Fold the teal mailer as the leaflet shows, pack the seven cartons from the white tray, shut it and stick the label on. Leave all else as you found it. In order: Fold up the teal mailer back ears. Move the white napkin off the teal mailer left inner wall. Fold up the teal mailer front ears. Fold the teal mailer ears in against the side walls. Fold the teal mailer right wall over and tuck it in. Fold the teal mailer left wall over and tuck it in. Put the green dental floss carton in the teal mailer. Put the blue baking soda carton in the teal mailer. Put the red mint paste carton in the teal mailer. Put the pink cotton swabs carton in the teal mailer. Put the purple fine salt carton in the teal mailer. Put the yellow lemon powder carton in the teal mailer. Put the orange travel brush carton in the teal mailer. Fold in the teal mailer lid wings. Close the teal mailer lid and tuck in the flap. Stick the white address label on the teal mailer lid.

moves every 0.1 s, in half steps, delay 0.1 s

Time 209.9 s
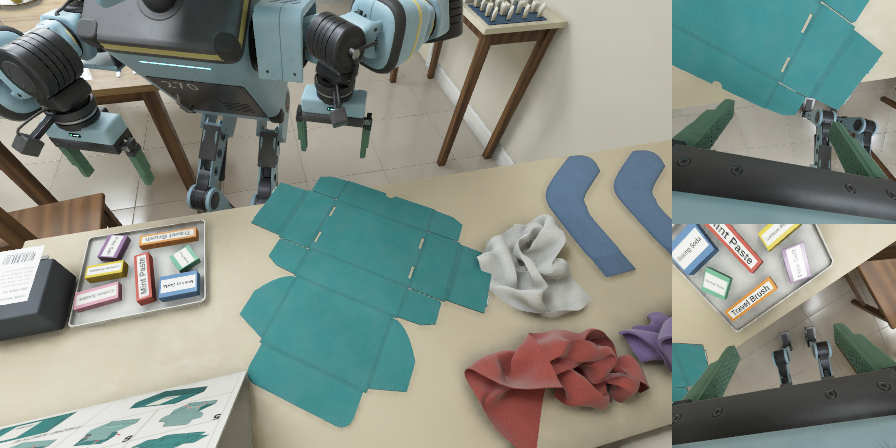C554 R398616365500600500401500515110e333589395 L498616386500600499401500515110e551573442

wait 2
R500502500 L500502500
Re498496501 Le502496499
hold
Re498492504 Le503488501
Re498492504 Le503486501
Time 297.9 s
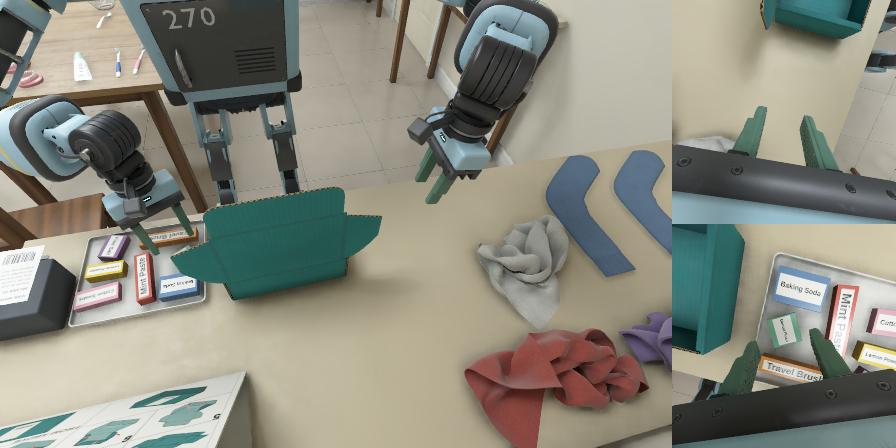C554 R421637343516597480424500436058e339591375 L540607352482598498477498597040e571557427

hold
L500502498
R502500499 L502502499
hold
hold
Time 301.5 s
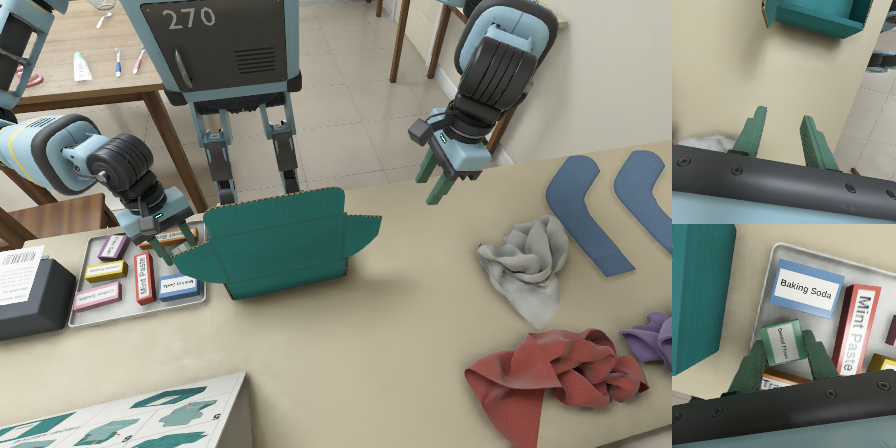C554 R422645342517597480424500435043e340594376 L540608352483598497476498597040e571558427

R513408499500508500500
R538426497502510500500e542480465
R565448496502512500500e569488462
R584472492500516500500
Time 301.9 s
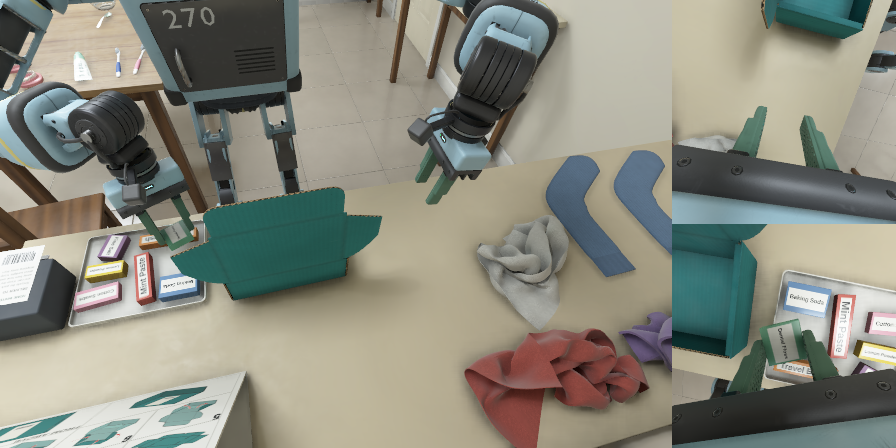C554 R428627341515597479419500441043e344589371 L540608352483598497476498597040e571557427

R593492492500522500500
R595502493500524500500
R595504493500524500500 L500498500
R593506492500526500500
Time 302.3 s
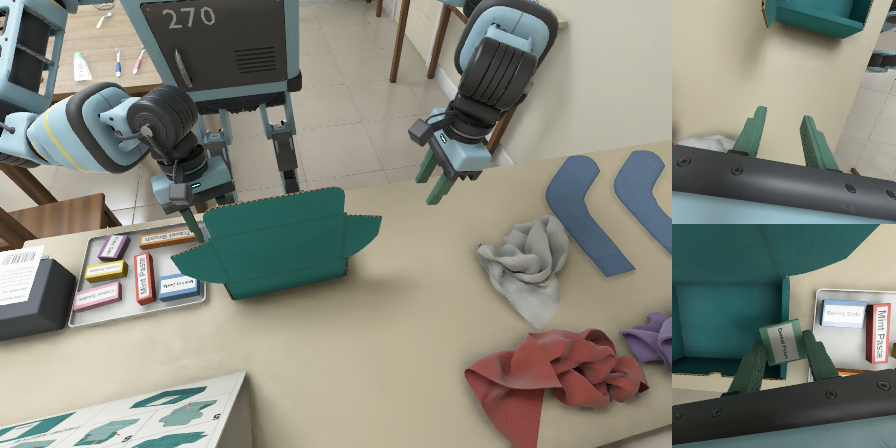C554 R448626340512597477411500454043e365591365 L540608352483598497476498597040e571557427

R593508492500526500500
R595508493498526500500
R588508493498524500500e593486507
R554504497
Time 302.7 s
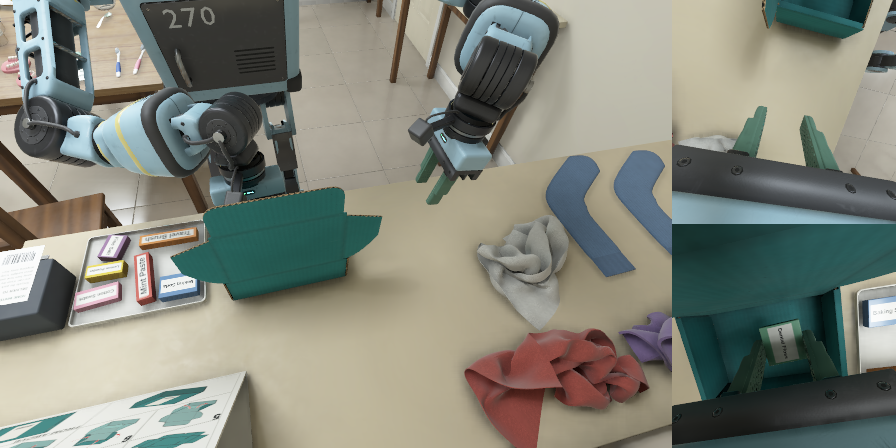C554 R468628338506597475404499473043e388591365 L540608352483598497476498597040e571557427

R517500498499504498500
R500500498
hold
R500506498
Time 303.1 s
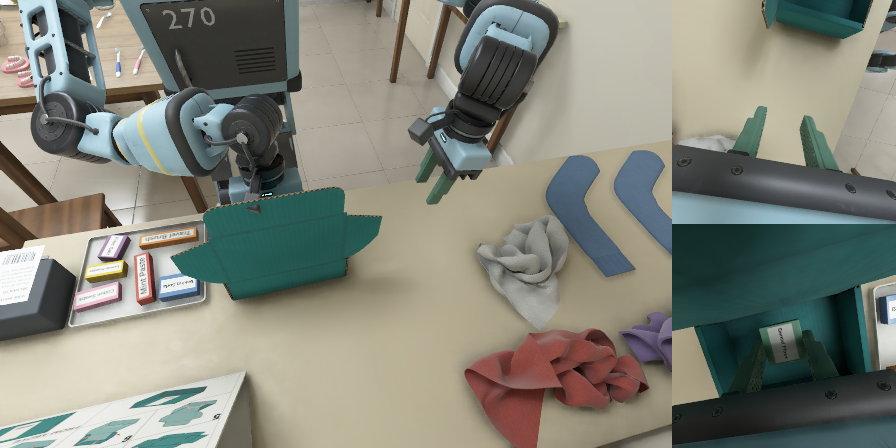C554 R472628337506597475403500477043e395589366 L540607352483598497476498597040e571557427

R502534492
R503562486
R506574485
R506568485500498500500
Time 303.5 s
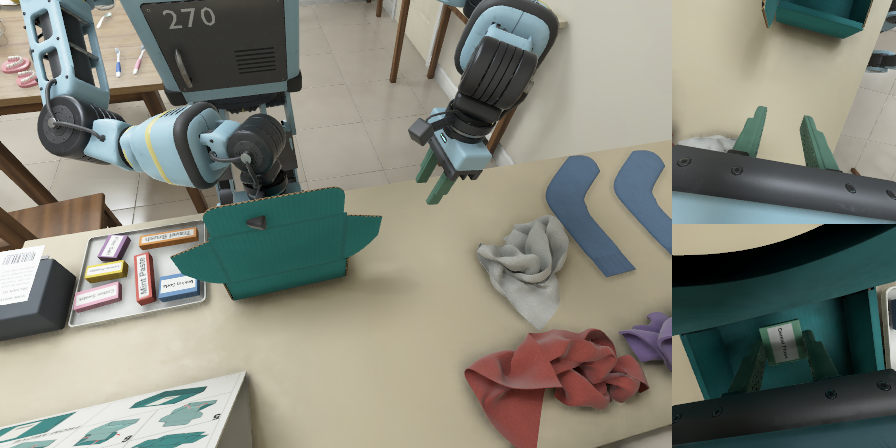C554 R473637335506597475403500476043e395591367 L540608352483598497476498597040e571557427

R502558490
R501544494
R500534500
R500528500500500500509
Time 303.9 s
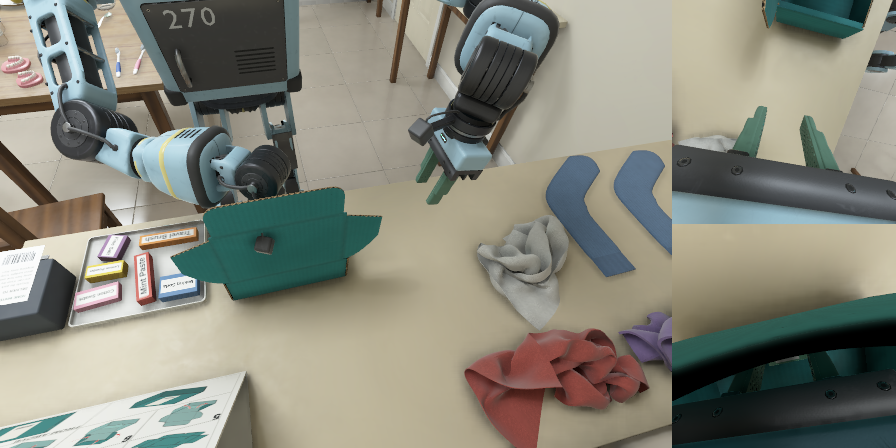C554 R474649334506597475403500476043e397595370 L540608352483598497476498597040e571557427

R500516500
R500506500
hold
R500500500
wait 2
R498454510e491486487
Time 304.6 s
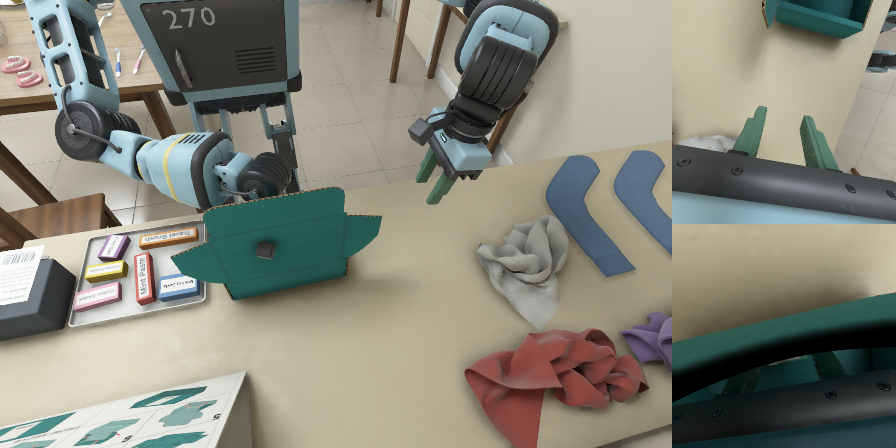C554 R474651334506597475403500476052e397596371 L540608352483598497476498597040e571557427

R493410519e485474478
R491390520500498500500e484468473
R484400521500492500506
R466426514500474500500
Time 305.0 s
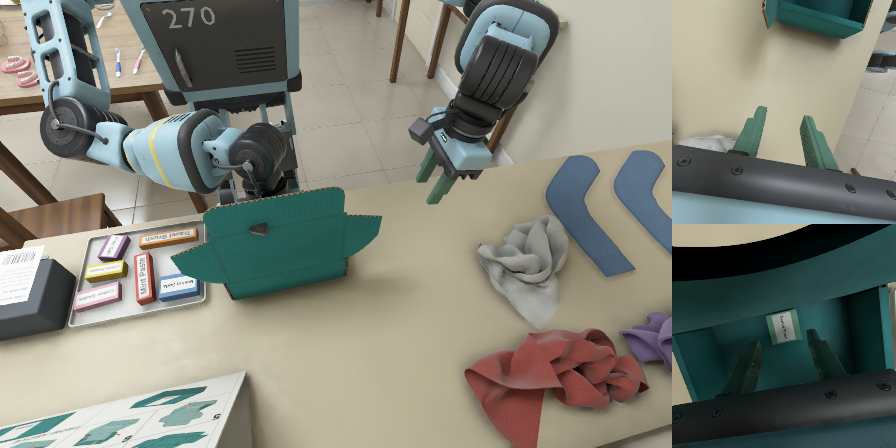C554 R473636337507597475403500475052e395592368 L540607352483598497476498597040e571557427

R447458507500456502500
R438484501501448502500
R438494501502446500500
R438498501500448500500
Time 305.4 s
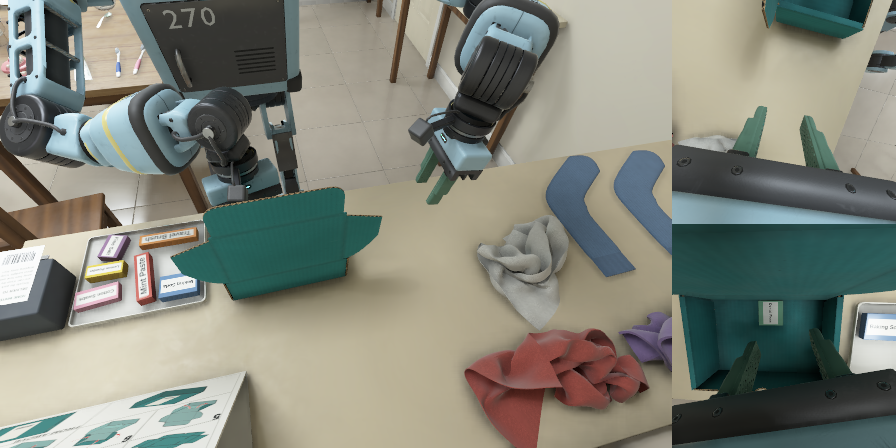C554 R463626339513596477414499449058e382589363 L540608352483598497476498597040e571557427

R438498501500448500500
R438498501500448500500
R438498499500448500500
R439500497500446502500
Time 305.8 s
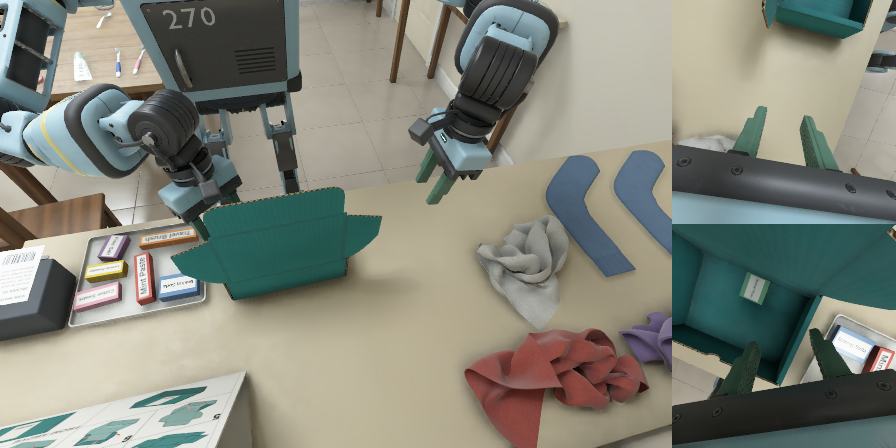C554 R449625339521596484440500420058e364588363 L540608352483598497476498597040e571557427

R437500495501446502500
R436500490502448500500e436474507
R436504482500448500500
R437512464500448500500
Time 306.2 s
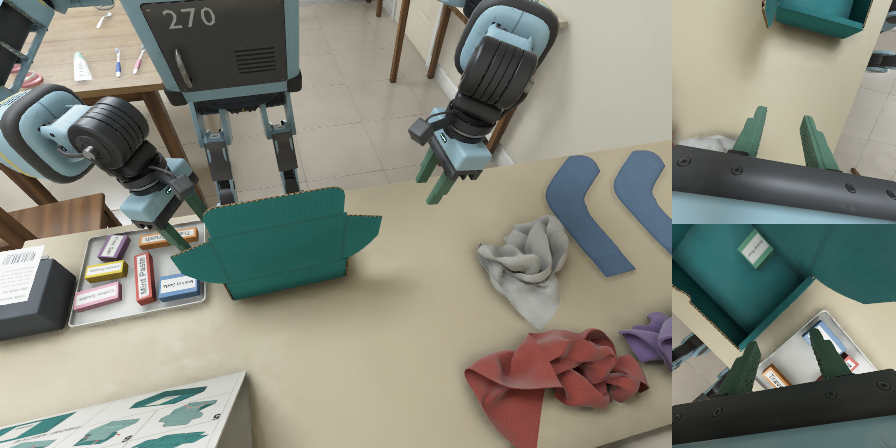C554 R436625338525597494476500403058e350583365 L540608352483598497476498597040e571557427

R441522448500448500500
R456550452500450502500
R474572465500456502500
R490554483500472500500
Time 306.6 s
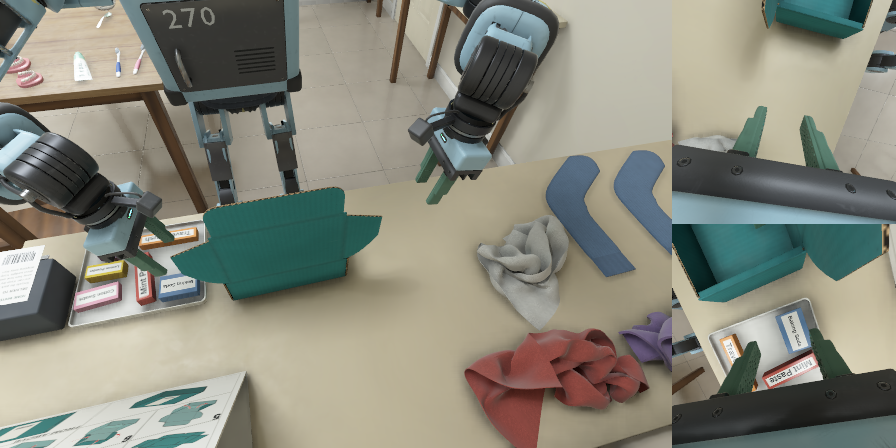C554 R424630329526597504514500401058e344581366 L540608352483598497476498597040e571557427

hold
R500500500
hold
R500506500
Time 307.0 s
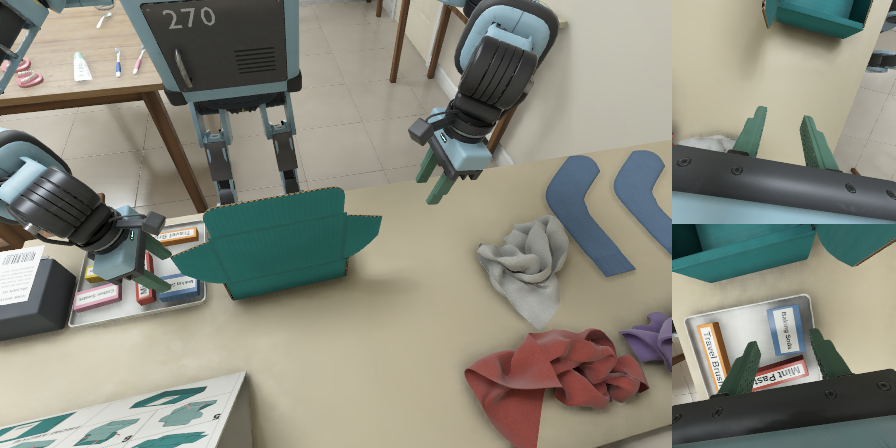C554 R422637327525597507526500403058e345583366 L540607352483598497476499597040e571557427

R504528501500504502500
R508550502500506502500
R508550502500506500500
R504538501
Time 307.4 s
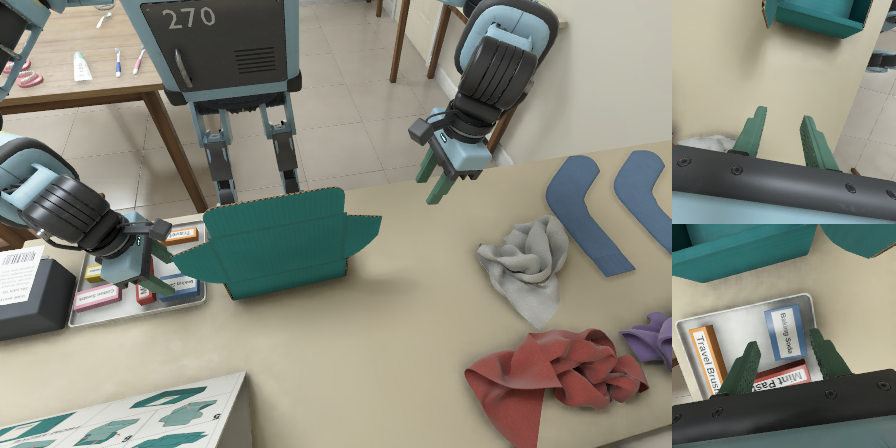C554 R423643327524597506524500403058e346585367 L540608352483598497476498597040e571557427

R502532500
R500530500500500500497
R500518498
R500506498498500500497
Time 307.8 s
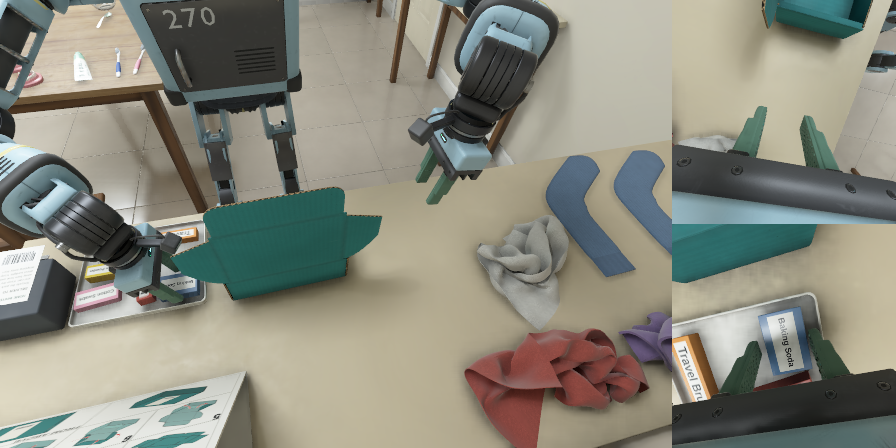C554 R424651327525597506522500403055e348588368 L540608352483598497476498597040e571557427

R500500498
R500500500500500500497
hold
R500500500500500500497
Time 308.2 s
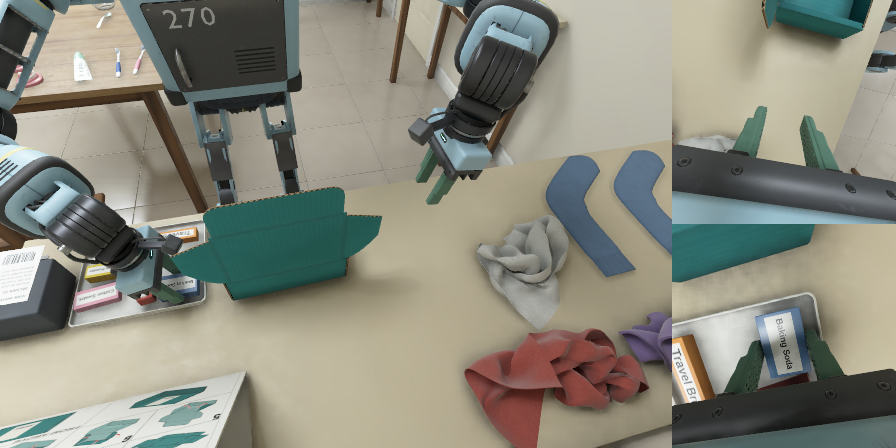C554 R424651327525597505522500403049e348589368 L540608352483598497476498597040e571557427

hold
R500492500500502500497
R500458500500510500500
R500418500500518500497
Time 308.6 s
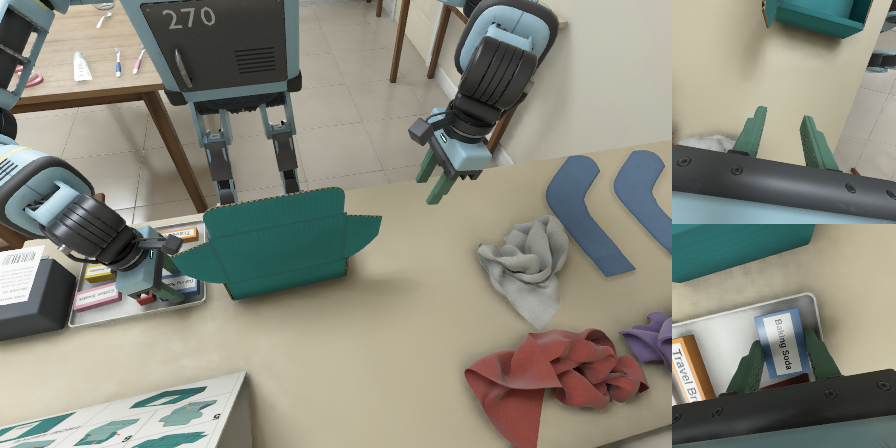C554 R424651327525597505522500402045e348589368 L540608352483598497476498597040e571557427

R504400507500524500497e481462487
R514406520500526500497e487466486
R531428539500526500500e500482490
R548452555502528499500
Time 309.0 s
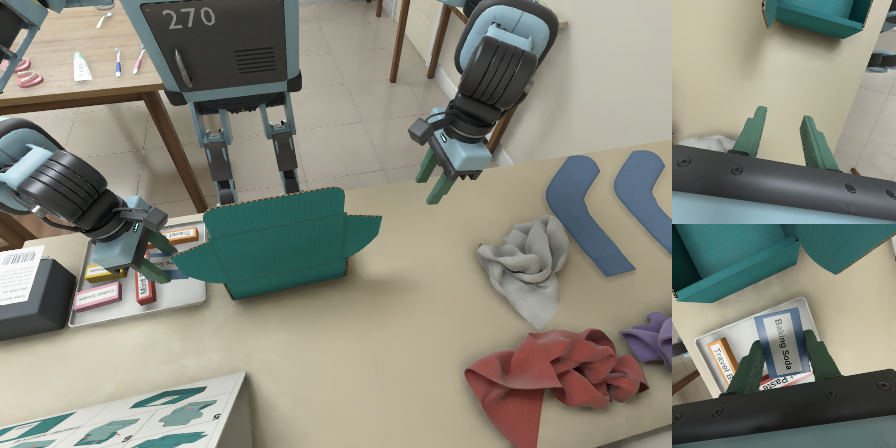C554 R425632329525597501506499400045e344582366 L540608352483598497476498597040e571557427

R566476556502534499497
R578490544500542500500
R581498531500546500500
R577500521500548498500
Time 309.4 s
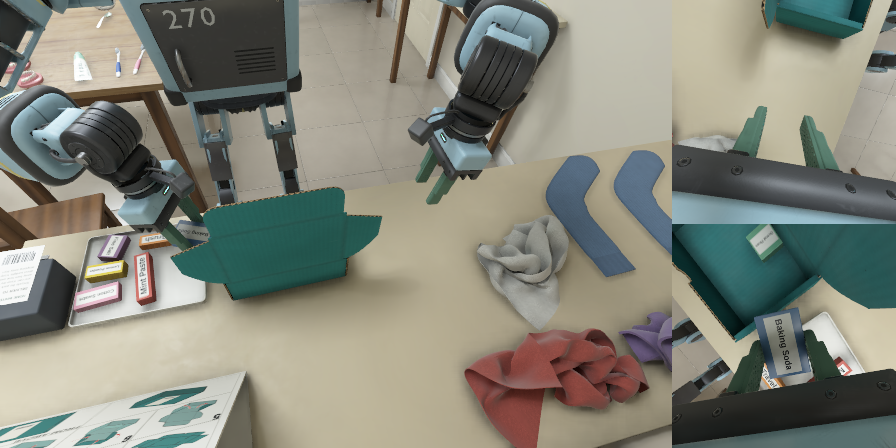C554 R438625339525597494480499402045e352584364 L540608352483598497476498597040e571557427

R574504517500548498500
R573504514500548500500
R571504512500548500500
R572504510500548500500
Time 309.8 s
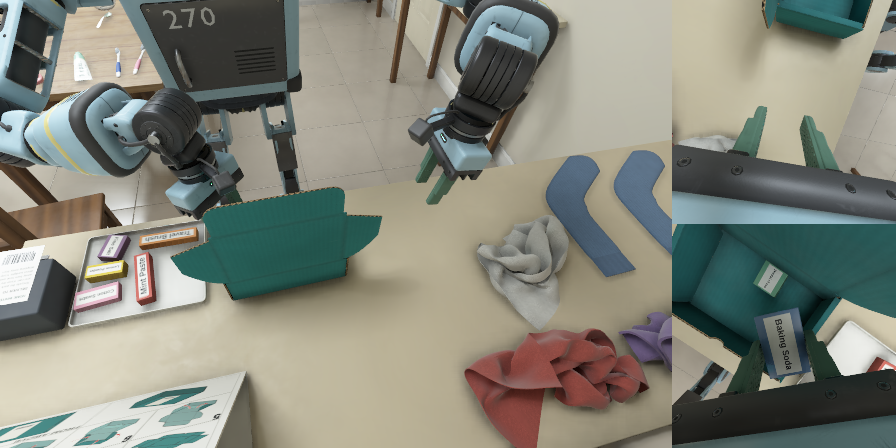C554 R455626343521597486447499415045e369588363 L540608352483598497476498597040e571557427

R572504510500548498500
R570504509500548498500e586502511
R569504511500548500500e587496516
R572502510500548500500e590496520
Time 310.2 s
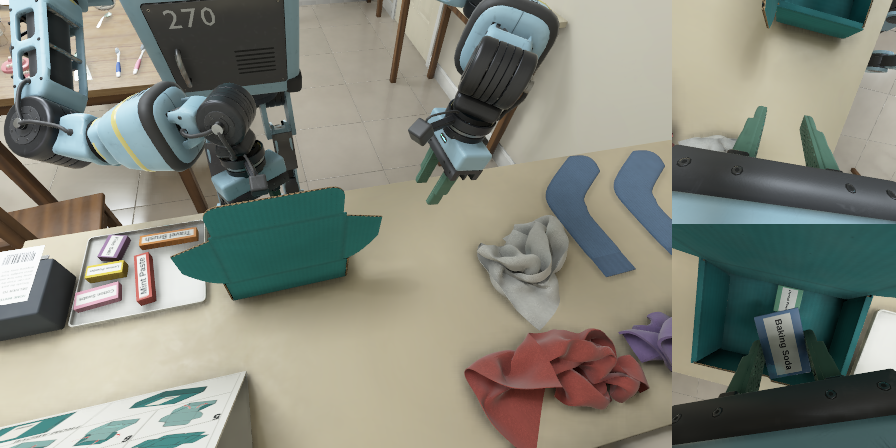C554 R470627345515597479420500440045e387590365 L540608352483598497476498597040e571557427

R571504512500548500500e588496526
R564504510498544500500
R540500506498528500500
R514500503
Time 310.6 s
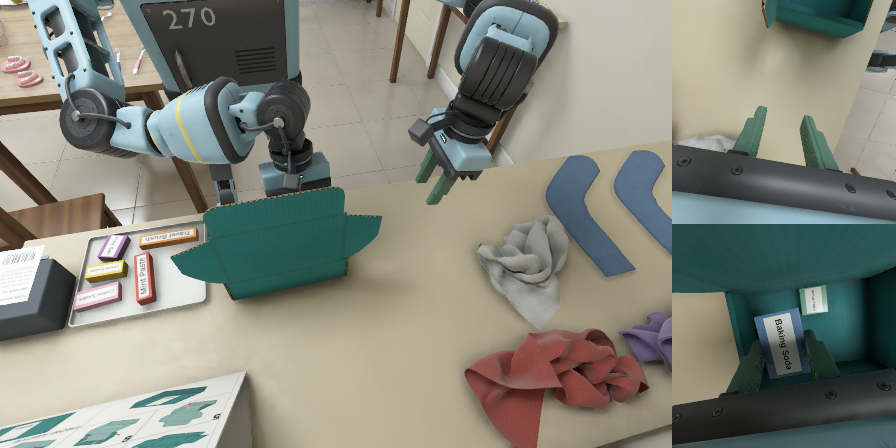C554 R485628347507597475404499471045e406589370 L540608352483598497476498597040e571557427

hold
hold
R500534500
R500566500
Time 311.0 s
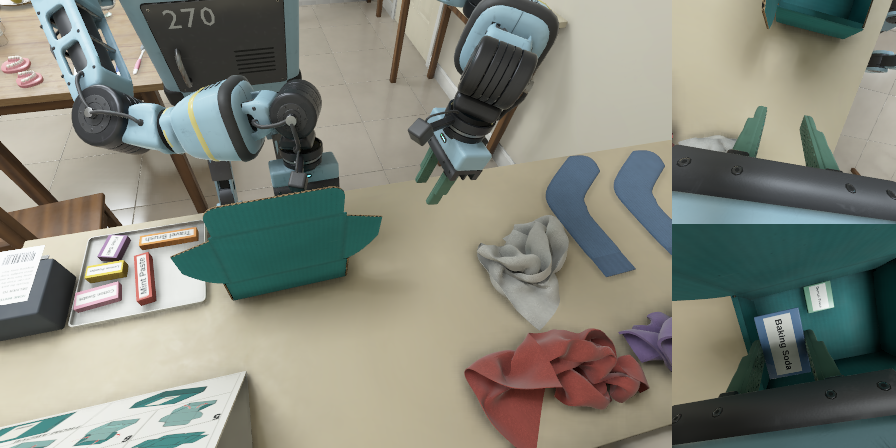C554 R487628348506597475403499476045e409589371 L540608352483598497476498597040e571557427

R498578500500498500500
R498568500
R498556500
R500542500
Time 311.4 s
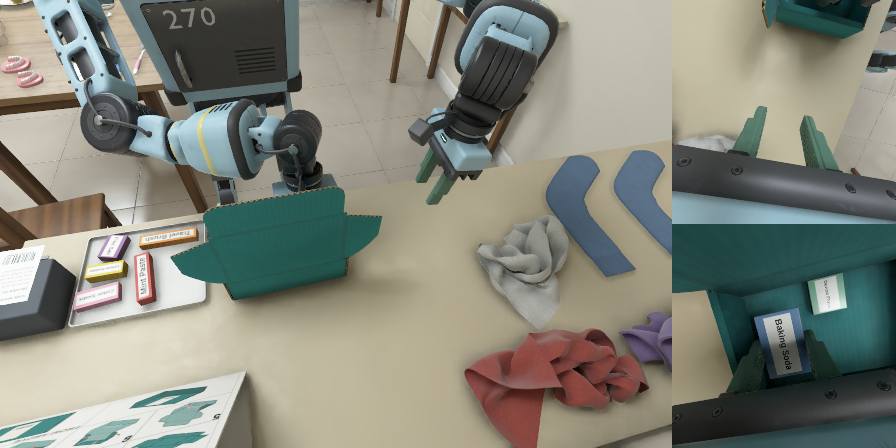C554 R487643347506597475403499475045e408594374 L540608352483598497476498597040e571557427

R500534500
R500528502500500500513
R500516500
hold
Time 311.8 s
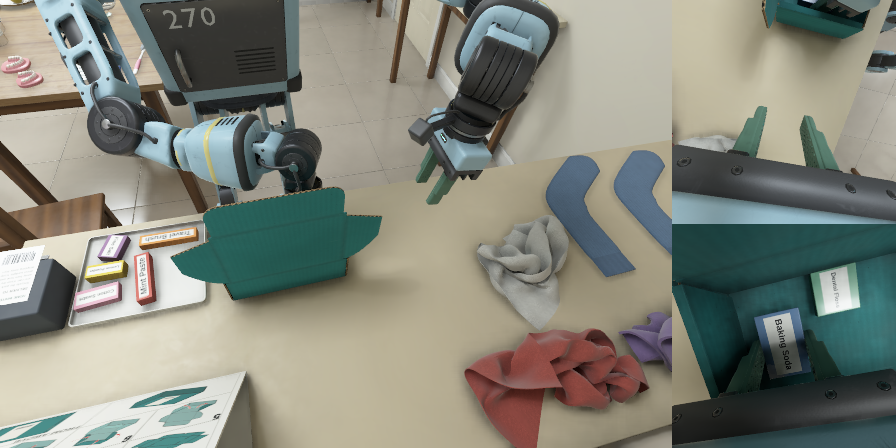C554 R486651348506597475403499475051e408597377 L540608352483598497476498597040e571557427

R500500500
hold
hold
R500456500e496482483
R498412500e495468472
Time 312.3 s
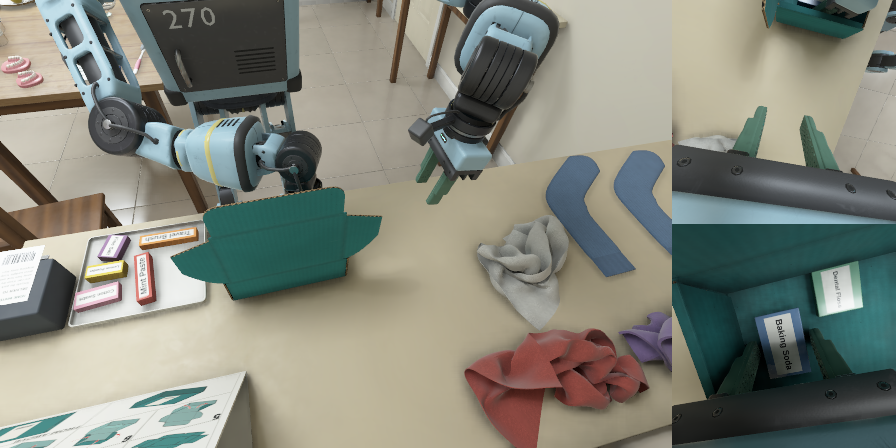C554 R486651348506597475403499475058e408597377 L540608352483598497476498597040e571557427

R496392499e497462472
R488402499500500500497e492468475
R458428494500498500500
R423460487502496500497
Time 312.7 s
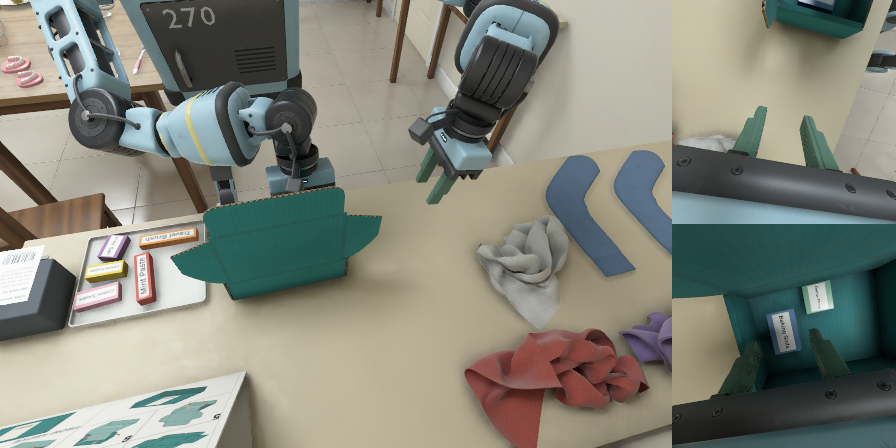C554 R485629347507596474403500474055e407590371 L540608352483598497476498597040e571557427

R403482482502496500497
R397492482500496500497
R395498484500496502497
R395500484500496502497e397504491
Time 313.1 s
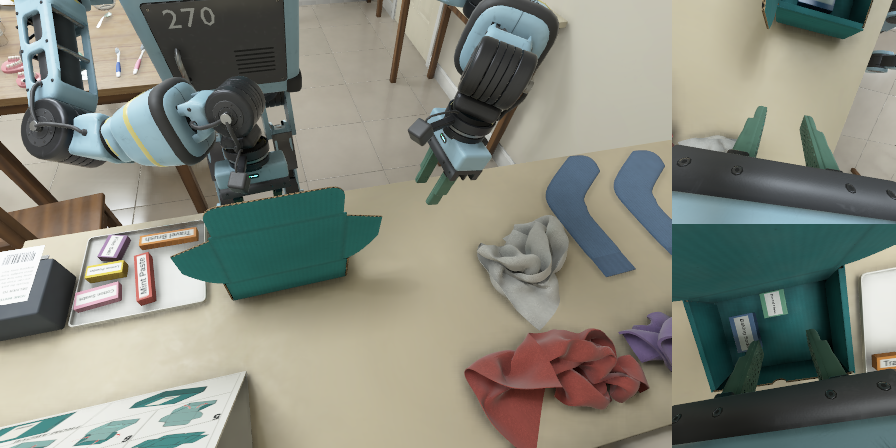C554 R464625344508596475404500471049e389592366 L540608352483598497476498597040e571557427

R397500484500496500497e396498495
R397500484502496500497
R397500482502496500497
R396502478500496502497
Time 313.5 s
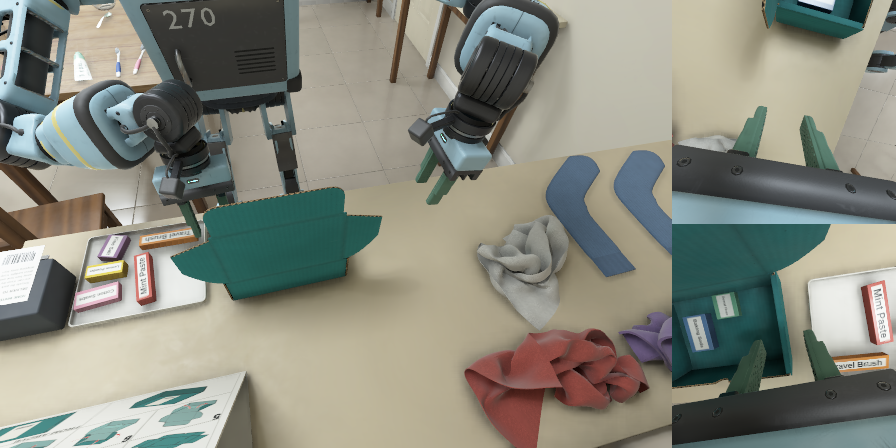C554 R441625341508596475405500468043e366593366 L540608352483598497476498597040e571558427

R397506476500496502500
R399508475500496500500
R402512473502496500500
R406520472e416476532
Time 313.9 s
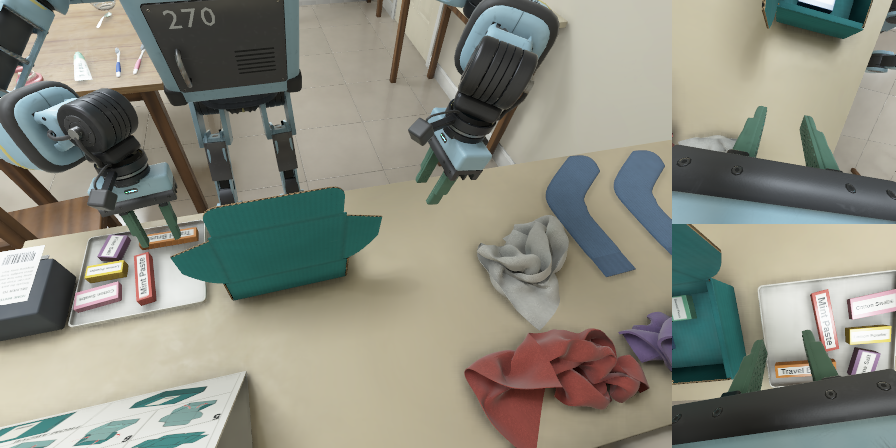C554 R419626336509596475406500465042e345590371 L540608352483598497476498597040e571558427

R429548478500498500500
R456568487500496500500
R479552495
hold
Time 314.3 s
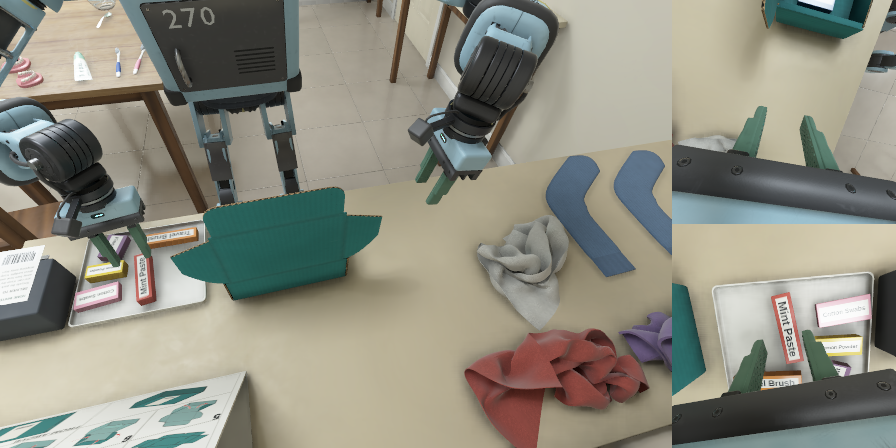C554 R406637332509597476407500463042e332589378 L540608352483598497476498597040e571557427

hold
hold
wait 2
R503526497
R504550491
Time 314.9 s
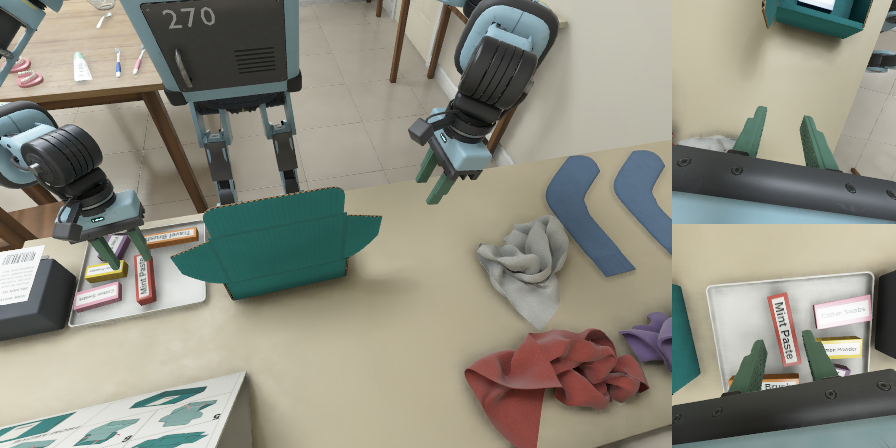C554 R405637332509597476407500463042e331589378 L540608352483598497476498597040e571557427

R502552492
R501538496
R500534500
R500530500
